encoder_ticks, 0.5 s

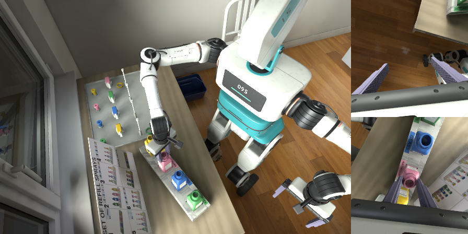R joints 100 24 -104 88 -80 80 145, 493 -99 170, 0 0 -100, 99 12 0, 43. L joints 114 94 -96 126 -80 106 -147, 300 410 253, 0 0 -100, 0 -100 0, 128. Torso joints 346. Base. Camera 743 298 1168, -36 -43 -83, -75 66 -2
3187,2322,860,3052,1133,2962,3700,43,3348,3119,956,3482,1133,3251,379,128,346,0,0,2048

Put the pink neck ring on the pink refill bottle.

3178,2322,855,3052,1124,2953,3703,58,3348,3119,956,3482,1133,3251,379,128,346,0,0,2048
